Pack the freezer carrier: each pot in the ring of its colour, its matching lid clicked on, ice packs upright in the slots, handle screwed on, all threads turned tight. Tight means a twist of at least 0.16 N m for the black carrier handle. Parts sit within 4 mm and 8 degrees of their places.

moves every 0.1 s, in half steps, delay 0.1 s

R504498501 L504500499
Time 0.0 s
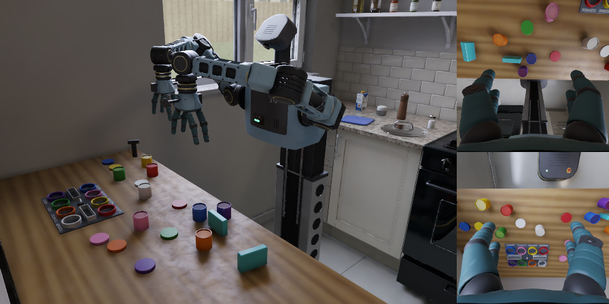C521 R440583584500600500562500422112t519434631i519566631m481566631r481434631e470526655 L470582512500600500438500578112t519566631i519434631m481434631r481566631e543540490

R504500499
R505502493494502499500
R508508481489504496500 L504498501
R509512467479508492500e494506501
R510516451468514488500e494506501
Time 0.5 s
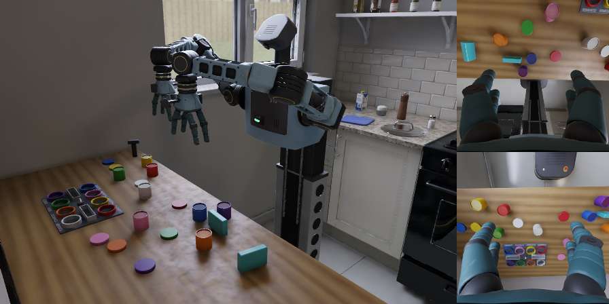C521 R441584582502600495561495421112t519434631i519566631m481566631r481434631e469526656 L470582512500600500438500578112t519566631i519434631m481434631r481566631e543540490

R512516437458520484500e493510505
R511514425449526480500e490516508
R507508414442534476500e488520510
R498498408434544471500e487524512
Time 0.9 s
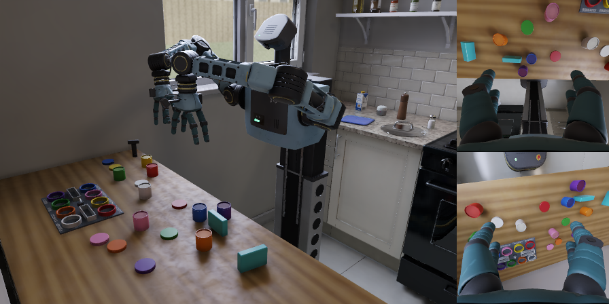C521 R442587570510595470548469418112t519434631i519566631m481566631r481434631e468528657 L470582512500600500438500578112t519566631i519434631m481434631r481566631e543540490

R484486405431554468500e487526516
R463478409425564465500e486530518
R438470422424576461500e484534519
R409470443425588459500e486536520
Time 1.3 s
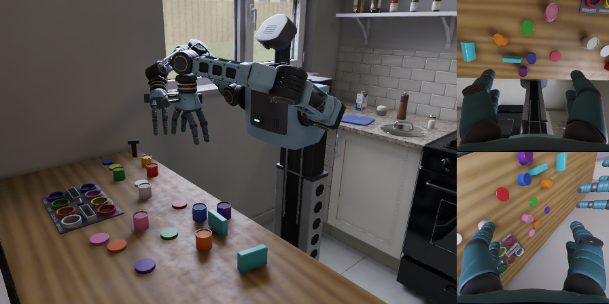C521 R438585552510571430511429430112t519434631i519566631m481566631r481434631e466532659 L470582512500600500438500578112t519566631i519434631m481434631r481566631e543540490

R381476472427600455500e486538522
R357492511432612454500
R342516554438622453500
R339548601448630453500e490542520
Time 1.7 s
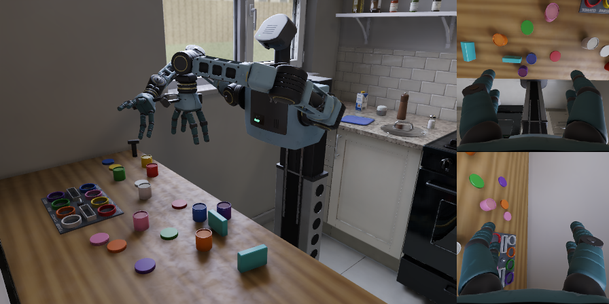C521 R416581548474537411456413477112t519434631i519566631m481566631r481434631e463538662 L470582512500600500438500578112t519566631i519434631m481434631r481566631e543540490

R350582648458636453500e490544518
R379616690470642453500e490544518
R420634721482644456500e491540515
R465632738492646458500
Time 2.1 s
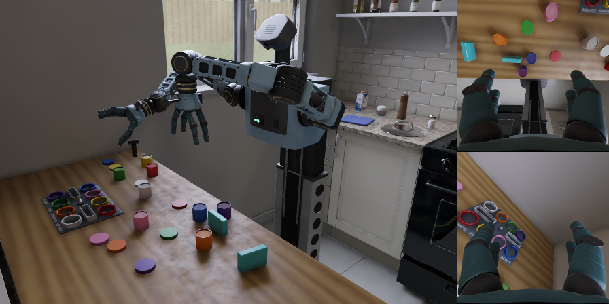C521 R388596575422534447441432543112t519434631i519566631m481566631r481434631e462546666 L470582512500600500438500578112t519566631i519434631m481434631r481566631e543540490

R503608743496646458500
R543584737499646455500
R583568718505642452500e498538512
R622556689514632448500e497546514
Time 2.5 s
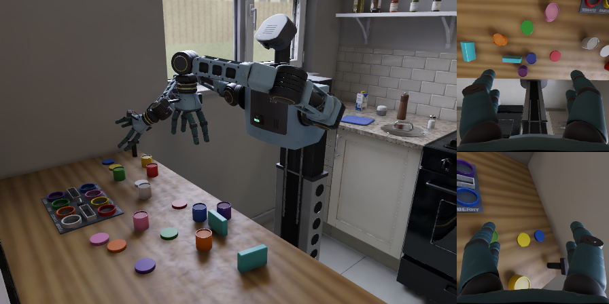C521 R388616618420556520483446582112t519434631i519566631m481566631r481434631e462553670 L470582512500600500438500578112t519566631i519434631m481434631r481566631e543540490

R649538654521618445500
R656518619522602441500
R603494557492580449500e504544513
R527474497450560464500e507558516
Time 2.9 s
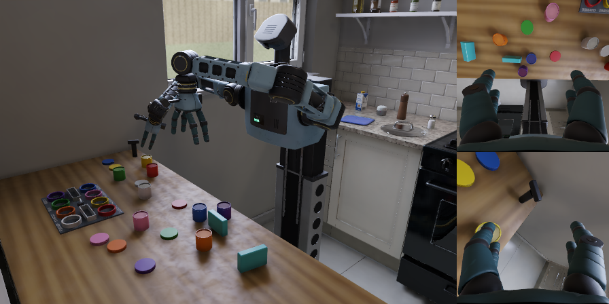C521 R413623645473570566519437575112t519434631i519566631m481566631r481434631e462561673 L470582512500600500438500578112t519566631i519434631m481434631r481566631e543540490

R473462460420544480500
R454458452413530489500
R458456455419522496500
R467460463433514499500
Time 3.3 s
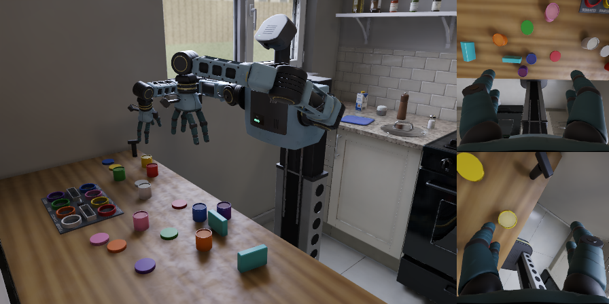C521 R409618638498595531533472590112t519434631i519566631m481566631r481434631e464572676 L470582512500600500438500578112t519566631i519434631m481434631r481566631e543540490

R479466473449510500500
R487476483467506500500
hold
hold
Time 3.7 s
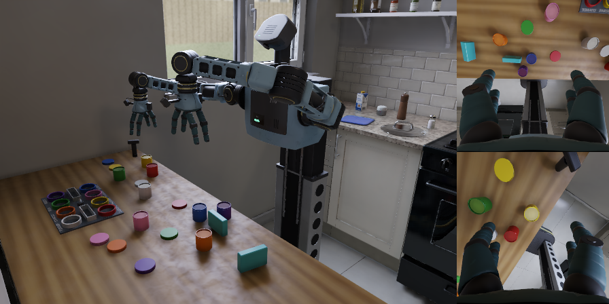C521 R405613633500600501539499592112t519434631i519566631m481566631r481434631e464579676 L470582512500600500438500578112t519566631i519434631m481434631r481566631e543540490

hold
R504498501500500502500
hold
Rt500502500i500498500m500498500r500502500
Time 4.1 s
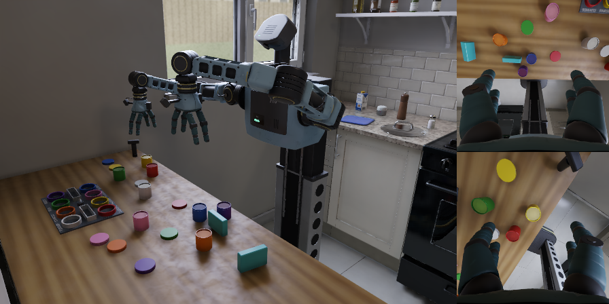C521 R405612633500600500539500592112t519434631i519566631m481566631r481434631e464579675 L470582512500600500438500578112t519566631i519434631m481434631r481566631e543540490

R506514501500496500500t500512500i500488500m500488500r500512500
R506534501500490500500
R508568502500482500500t500511500i500489500m500489500r500511500
R506596501500476500500t500511499i500490499m500490499r500510499
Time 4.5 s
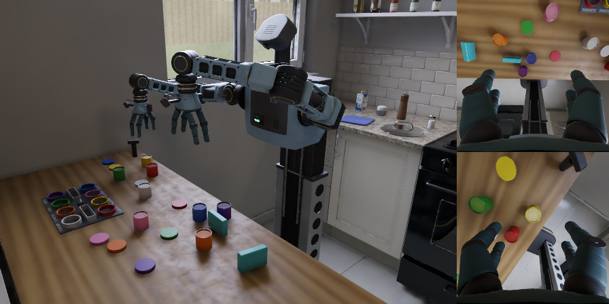C521 R405616633500600500536500593095t519445631i519556632m481556632r481444632e465582675 L470582512500600500438500578112t519566631i519434631m481434631r481566631e543540490

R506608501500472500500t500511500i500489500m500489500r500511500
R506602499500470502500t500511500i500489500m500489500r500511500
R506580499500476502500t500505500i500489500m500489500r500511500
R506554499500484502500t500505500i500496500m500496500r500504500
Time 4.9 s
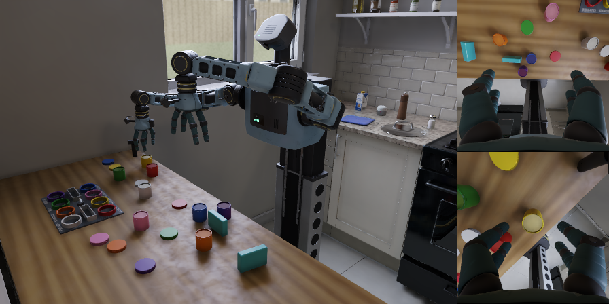C521 R405635633500600500519500598071t519457631i519544631m481544631r481456631e468591675 L470582512500600500438500578112t519566631i519434631m481434631r481566631e543540490

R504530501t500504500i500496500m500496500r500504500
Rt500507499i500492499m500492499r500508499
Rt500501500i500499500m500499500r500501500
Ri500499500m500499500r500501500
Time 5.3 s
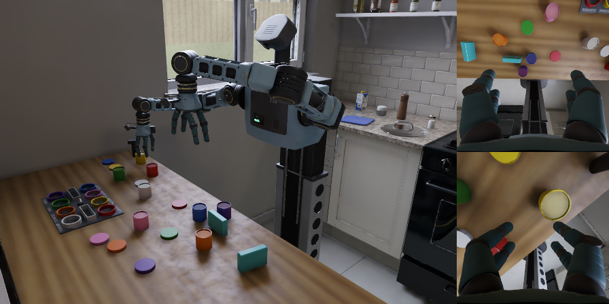C521 R405641633500600500514500599058t519463631i519537631m481537631r481463631e469594675 L470582512500600500438500578112t519566631i519434631m481434631r481566631e543540490

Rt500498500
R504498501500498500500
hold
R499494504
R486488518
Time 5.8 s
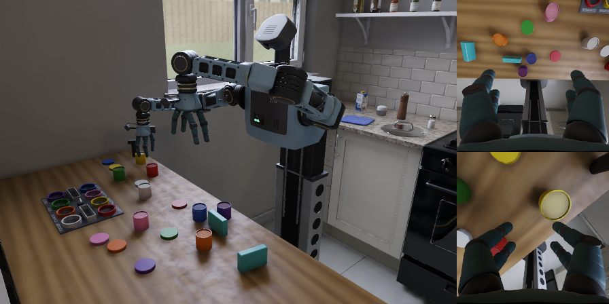C521 R405641633500600499514501599060t519462631i519538631m481538631r481462631e469594675 L470582512500600500438500578112t519566631i519434631m481434631r481566631e543540490

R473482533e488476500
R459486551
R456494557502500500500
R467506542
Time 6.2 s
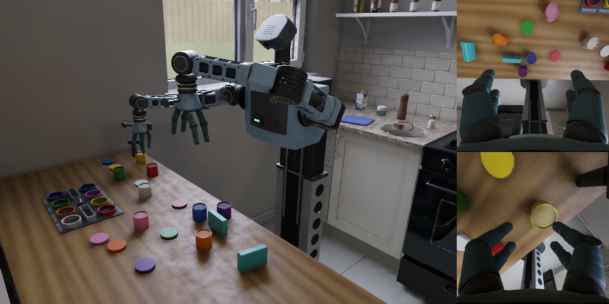C521 R399639639500600499514501599060t519462631i519538631m481538631r481462631e467591675 L470582512500600500438500578112t519566631i519434631m481434631r481566631e543540490

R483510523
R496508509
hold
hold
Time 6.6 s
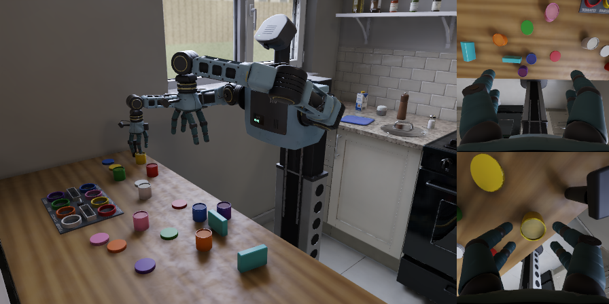C521 R395640644500600500514500599060t519462631i519538631m481538631r481462631e466589674 L470582512500600500438500578112t519566631i519434631m481434631r481566631e543540490

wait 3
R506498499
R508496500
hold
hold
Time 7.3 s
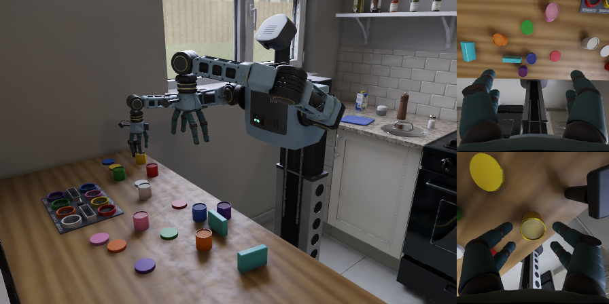C521 R396640644500600500514500599060t519462631i519538631m481538631r481462631e466589675 L470582512500600500438500578112t519566631i519434631m481434631r481566631e543540490

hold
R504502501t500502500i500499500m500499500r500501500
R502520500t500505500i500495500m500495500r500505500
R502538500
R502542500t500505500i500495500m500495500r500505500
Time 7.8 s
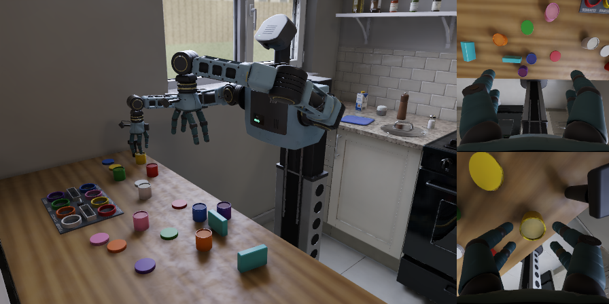C521 R396641644500600500514500599058t519463631i519537631m481537631r481463631e466589675 L470582512500600500438500578112t519566631i519434631m481434631r481566631e543540490

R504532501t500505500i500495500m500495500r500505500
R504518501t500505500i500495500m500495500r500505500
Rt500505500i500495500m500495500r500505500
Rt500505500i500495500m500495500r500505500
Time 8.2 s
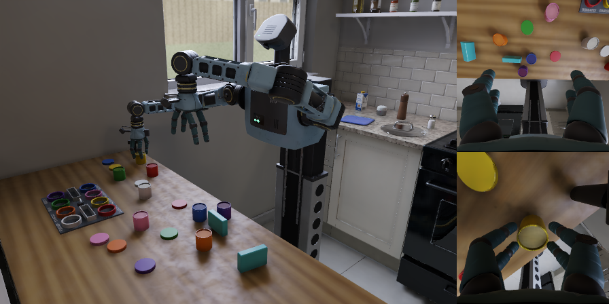C521 R396648644500600500514500599046t519470631i519531631m481531631r481469631e466592674 L470582512500600500438500578112t519566631i519434631m481434631r481566631e543540490

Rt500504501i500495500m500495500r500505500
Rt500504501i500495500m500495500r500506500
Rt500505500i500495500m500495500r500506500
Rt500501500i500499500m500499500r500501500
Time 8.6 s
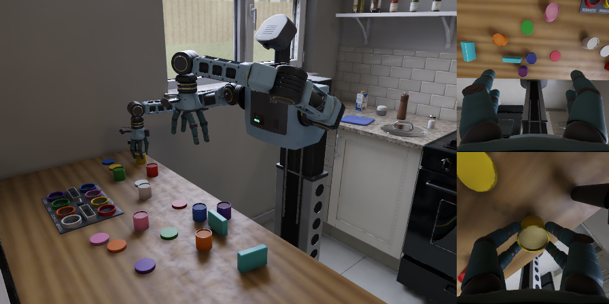C521 R396648644500600500514500599035t519475632i519526631m481526631r481475631e466592674 L470582512500600500438500578112t519566631i519434631m481434631r481566631e543540490

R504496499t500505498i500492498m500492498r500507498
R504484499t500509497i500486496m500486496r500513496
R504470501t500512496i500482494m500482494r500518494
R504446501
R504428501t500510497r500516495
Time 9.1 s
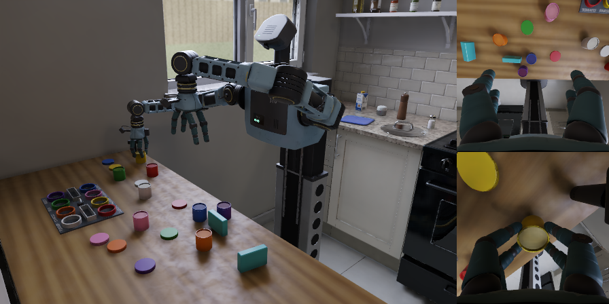C521 R396646644500600500514500599032t519477631i519524631m481524631r481477631e466591674 L470582512501600500438500578112t519566631i519434631m481434631r481566631e543540490

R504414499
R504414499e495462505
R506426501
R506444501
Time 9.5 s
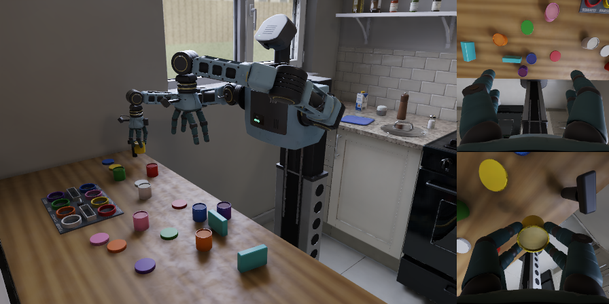C521 R396633643500600500514500599031t519477631i519524631m481524631r481477631e465586675 L470582512500600500438500578112t519566631i519434631m481434631r481566631e543540490

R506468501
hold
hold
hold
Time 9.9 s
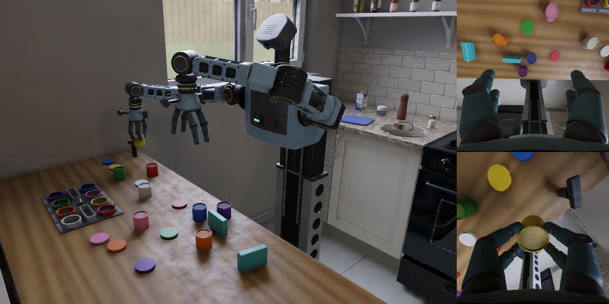C521 R396626644500600500514500599031t519477631i519524631m481524631r481477631e465583675 L470582512500600500438500578112t519566631i519434631m481434631r481566631e543540490

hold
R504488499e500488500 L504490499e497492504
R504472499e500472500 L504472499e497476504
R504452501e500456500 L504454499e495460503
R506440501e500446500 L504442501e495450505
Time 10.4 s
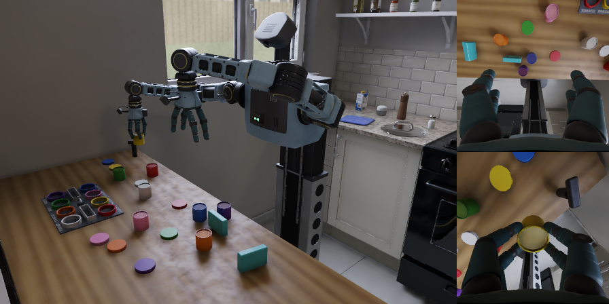C521 R396623643500600500514500599031t519477631i519524631m481524631r481477631e465581675 L470579512501600500438500578112t519566631i519434631m481434631r481566631e543538490

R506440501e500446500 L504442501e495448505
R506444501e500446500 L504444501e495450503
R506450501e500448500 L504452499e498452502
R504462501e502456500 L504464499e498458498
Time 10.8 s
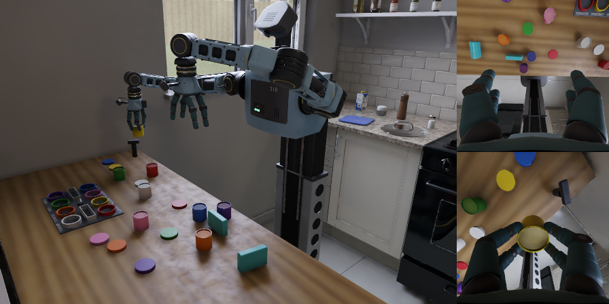C521 R396612644500600500514500599031t519477631i519524631m481524631r481477631e465572675 L470569512500600500438500578112t519566631i519434631m481434631r481566631e543529490

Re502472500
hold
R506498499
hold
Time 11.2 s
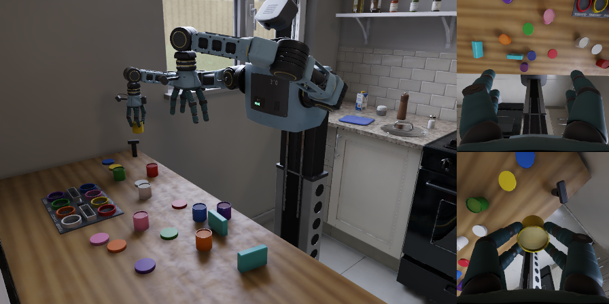C521 R396609644500600500514500599031t519477631i519524631m481524631r481477631e465566675 L470565512501600500438500578112t519566631i519434631m481434631r481566631e543523490

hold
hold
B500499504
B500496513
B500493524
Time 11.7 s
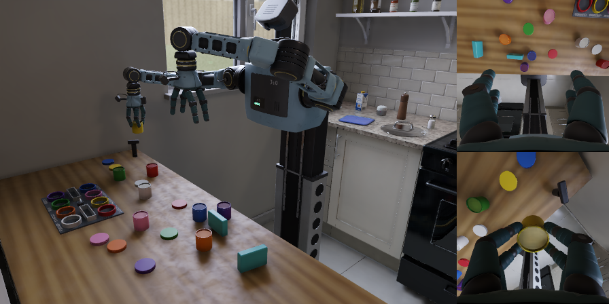C521 R395609642500600500513500599031t519477631i519524631m481524631r481477631e464566675 L471565512500600500437500578112t519566631i519434631m481434631r481566631e543523490

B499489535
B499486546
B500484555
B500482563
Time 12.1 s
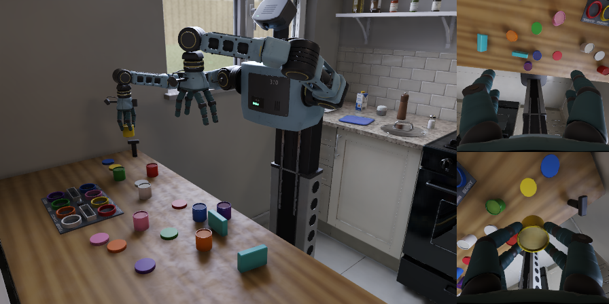C521 R387609626500600500501500600031t519477631i519524631m481524631r481477631e454566668 L478565505501600500428500570112t519566631i519434631m481434631r481566631e551523492

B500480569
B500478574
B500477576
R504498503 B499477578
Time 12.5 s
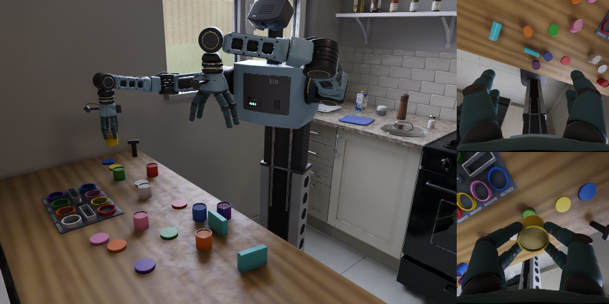C521 R378609595500600500480500598031t519477631i519524631m481524631r481477631e435566651 L492565496500600500415500553112t519566631i519434631m481434631r481566631e566523498

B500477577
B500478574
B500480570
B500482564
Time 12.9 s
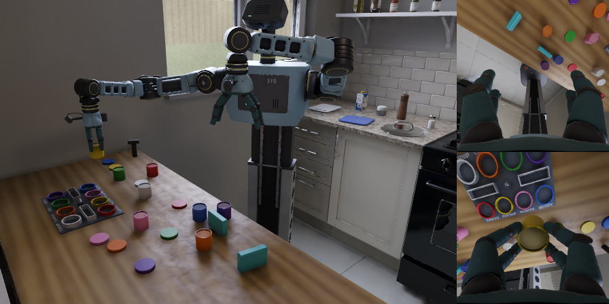C521 R375609560500600500458500591031t519477631i519524631m481524631r481477631e418566627 L509565490500600500405500532112t519566631i519434631m481434631r481566631e581523509

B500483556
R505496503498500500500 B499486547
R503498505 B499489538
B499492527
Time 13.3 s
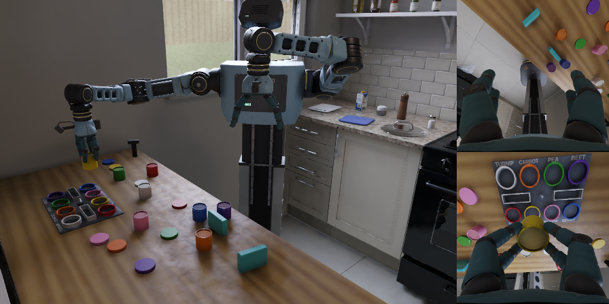C521 R378609535500600500444500583031t519477631i519524631m481524631r481477631e409566607 L522565488500600500401500516112t519566631i519434631m481434631r481566631e590523519

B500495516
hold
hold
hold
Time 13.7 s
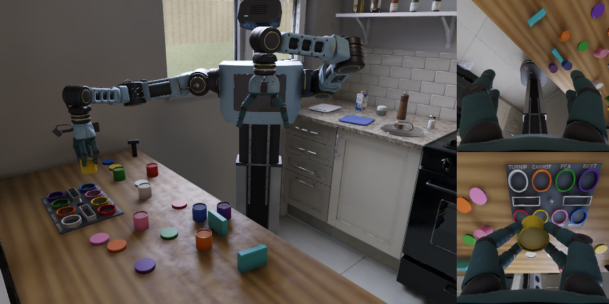C521 R380609529500600500440500580031t519477631i519524631m481524631r481477631e407567600 L525565488500600500401500512112t519566631i519434631m481434631r481566631e593523523

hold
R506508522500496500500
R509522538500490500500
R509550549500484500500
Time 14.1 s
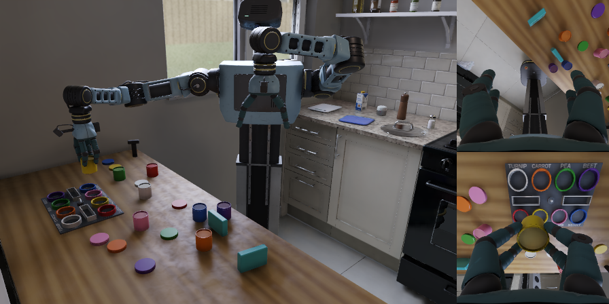C521 R380610531500600500439501579031t519477631i519524631m481524631r481477631e407568601 L525565488500600500401500512112t519566631i519434631m481434631r481566631e592523523

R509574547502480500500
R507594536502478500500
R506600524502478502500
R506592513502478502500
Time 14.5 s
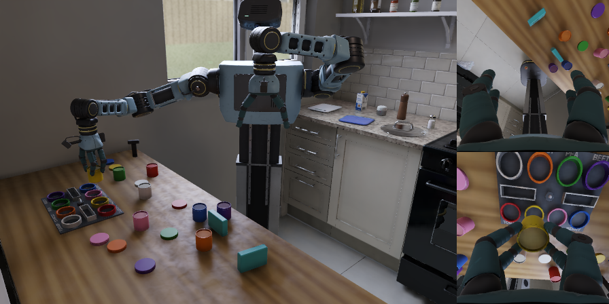C521 R381624538501600500430500571031t519477631i519524631m481524631r481477631e411579607 L525565488500600500401500512112t519566631i519434631m481434631r481566631e592523523

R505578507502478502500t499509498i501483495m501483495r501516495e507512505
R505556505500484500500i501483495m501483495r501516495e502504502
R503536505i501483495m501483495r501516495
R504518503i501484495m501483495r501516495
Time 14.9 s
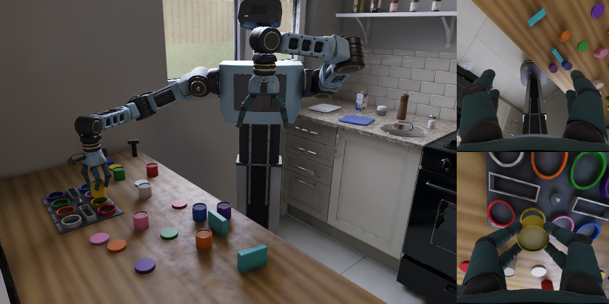C521 R381638539500600501422499562031t519477631i519524631m481524631r481477631e413583609 L525565488500600500401500512112t519566631i519434631m481434631r481566631e592523523

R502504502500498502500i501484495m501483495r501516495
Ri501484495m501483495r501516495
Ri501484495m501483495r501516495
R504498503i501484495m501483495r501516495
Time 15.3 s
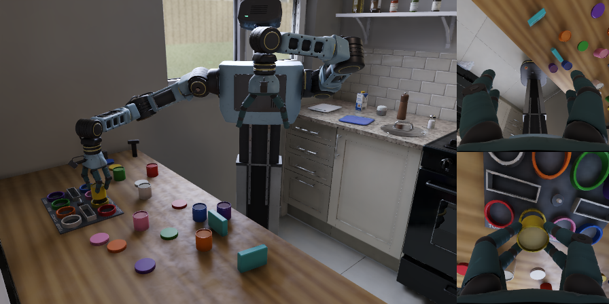C521 R381640539499600501421499561031t518477631i519524631m481524631r481477631e413583609 L525565488500600500401500512112t519566631i519434631m481434631r481566631e592523523

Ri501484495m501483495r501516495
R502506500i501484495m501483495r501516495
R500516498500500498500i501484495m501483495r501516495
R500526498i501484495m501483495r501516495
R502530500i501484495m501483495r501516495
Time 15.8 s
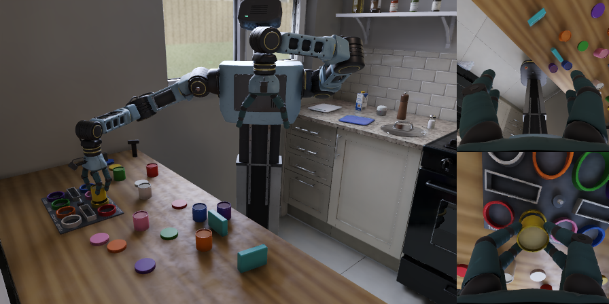C521 R381642539500600501421499562031t518477631i519524631m481524631r481477631e413583609 L525565488500600500401500512112t519566631i519434631m481434631r481566631e592523523

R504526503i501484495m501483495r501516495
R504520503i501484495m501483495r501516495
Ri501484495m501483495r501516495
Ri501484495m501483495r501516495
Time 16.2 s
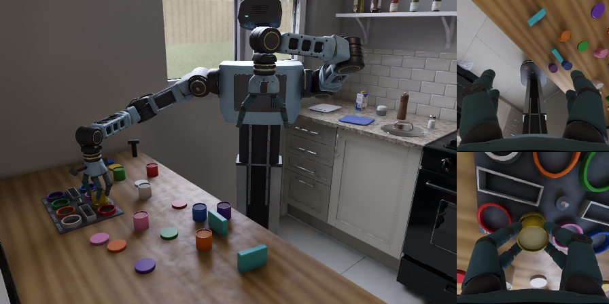C521 R381647539500600501421499561031t518477631i519524631m481524631r481477631e413585608 L525565488500600500401500512112t519566631i519434631m481434631r481566631e592523523

Ri501484495m501483495r501516495
Ri501484495m501483495r501516495
Ri501484495m501483495r501516495
Rt500507498i501488496m501487496r501512496
Rt500502499i500496499m500496499r500504499
R504496503t500499500i500501500m500501500r500499500
R504494503t500497500i500503500m500503500r500497500
R504492503t500495500i500505500m500505500r500495500
R504486503t500485500i500514500m500515500r500485500
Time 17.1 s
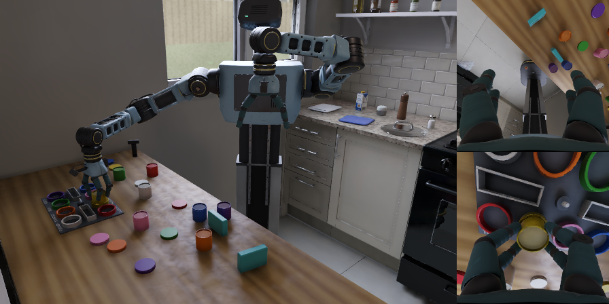C521 R381647539500600501421499562035t519475631i519526631m481526631r481475631e413585608 L525565488500600500401500512112t519566631i519434631m481434631r481566631e592523523

R504480503t500487500m500513500r500487500
R504472503t500492500i500509500m500509500r500491500
R505466503m500503500
R515468507500490498500i500501500
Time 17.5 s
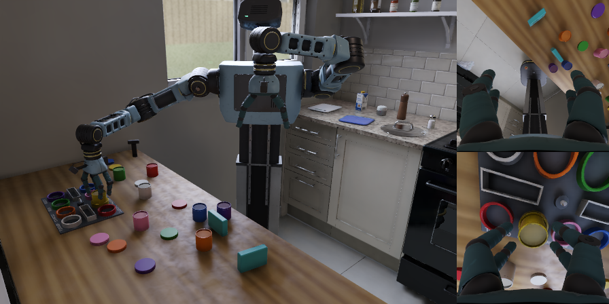C521 R381644539500600501421499561060t519461631i519538631m481538631r481462631e413584608 L525565488500600500401500512112t519566631i519434631m481434631r481566631e592523523

R526474511502476498500
R534484515503466496500
R537488518505460497500
R539492518505458497500
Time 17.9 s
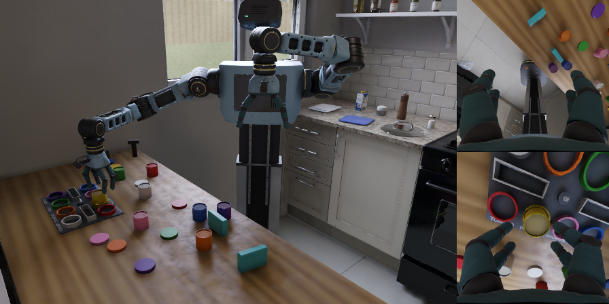C521 R385639540501600502415500552061t519461631i519538631m481539631r481462631e413583610 L525565488500600500401500512112t519566631i519434631m481434631r481566631e592523523

R539492518505456497500
R539494518507456497500
R539494518506458499500
R539496518506458499500
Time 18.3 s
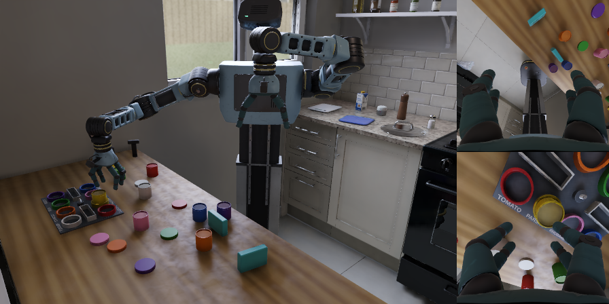C521 R391638543501600505404500527061t519461631i519538631m481539631r481462631e414583613 L525565488500600500401500512112t519566631i519434631m481434631r481566631e592523523

R541496518506458499500e500490512
R541496518507456497500e500490512
R541496518506456499500e500490512
R539496518504458499500e500492510
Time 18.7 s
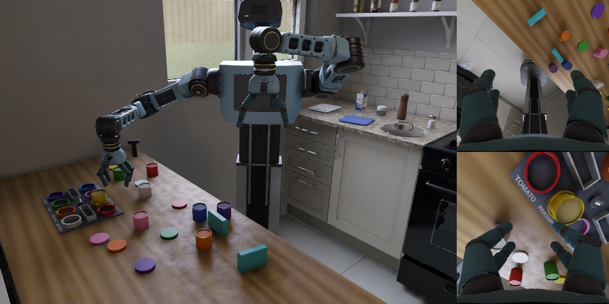C521 R398638546499600510400499500061t519461631i519538631m481539631r481462631e414582616 L525565488500600500401500512112t519566631i519434631m481434631r481566631e592523523

R540496516504458499500e500494510
R539498518506458499500
R539498518506458501500
R541498518506458501500
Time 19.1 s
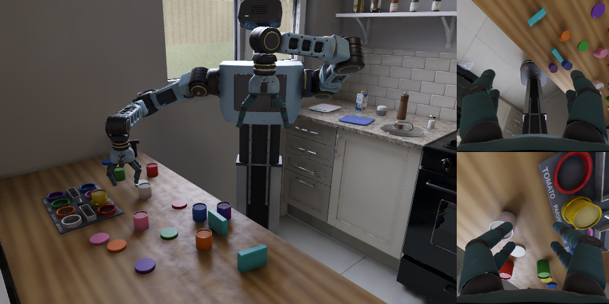C521 R405637549497599512404500474061t519461631i519538631m481539631r481462631e415581619 L525565488500600500401500512112t519566631i519434631m481434631r481566631e592523523

R541498518506458501500
R541500518506456501500
R539500518504456503500
R539500518504458503500
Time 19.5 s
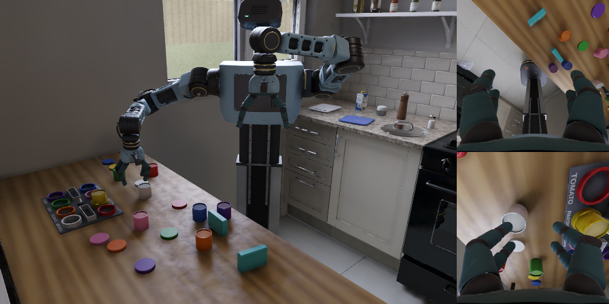C521 R412637552492599514414500449061t519461631i519538631m481539631r481462631e415581621 L525565488500600500401500512112t519566631i519434631m481434631r481566631e592523523

R539500518504458503500
R534504515505462503500
R526506511504466503500
R517508507502478500500
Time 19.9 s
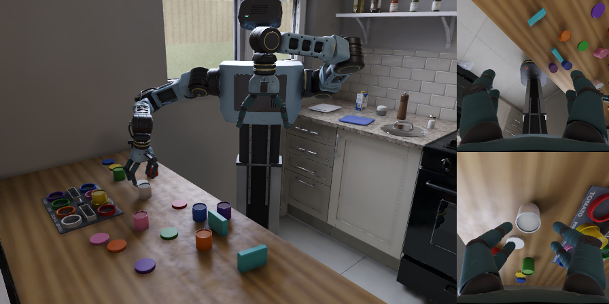C521 R418638555486598513431500428061t519461631i519538631m481539631r481462631e416580623 L525565488500600500401500512112t519566631i519434631m481434631r481566631e592523523

R509508504e496490499
R504506503
hold
hold
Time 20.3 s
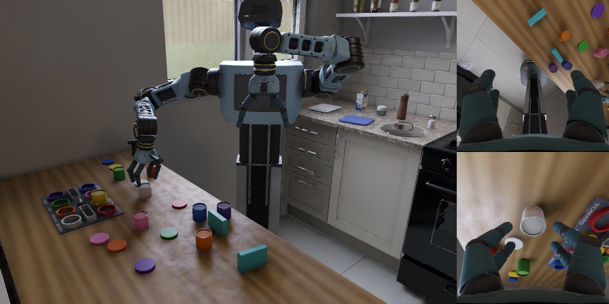C521 R420639556484598513438500421061t519461631i519538631m481539631r481462631e415578624 L525565488500600500401500512112t519566631i519434631m481434631r481566631e592523523

hold
hold
R502498502e510522500
Re524548505
Re534564505
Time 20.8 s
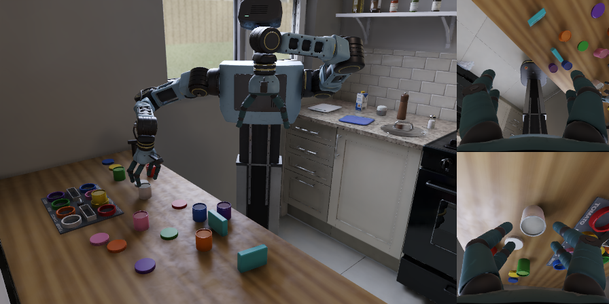C521 R420640556484598513438500422061t519461631i519538631m481539631r481462631e416579624 L525565488500600500401500512112t519566631i519434631m481434631r481566631e592523523

Re535562501
hold
hold
hold
